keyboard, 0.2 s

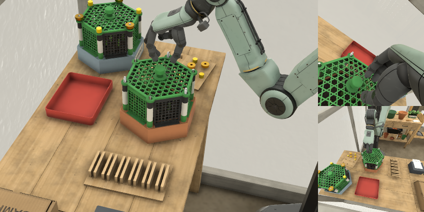R 37 811 1131, -4 100 0, -96 -4 29, 33, tips 19 29 149, 31 80 151, 8 81 150, -13 51 68. Camera 1038, 2 67 75, 100 -3 0

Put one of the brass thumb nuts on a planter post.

> d24 f5 w42 e5 z10 index 0 2 0 middle 0 2 0 ring 0 0 4
